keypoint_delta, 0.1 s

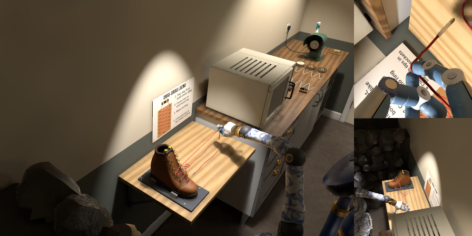R 323 1103 1604, -42 46 78, -71 37 -60, 14, tips 0 27 99, 8 3 147, -8 4 147. Base. Camera 2038, 3 54 84, 100 -5 0

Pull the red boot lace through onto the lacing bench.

R516500525498502497504499502t500501500i497500499m502499499 B500500500
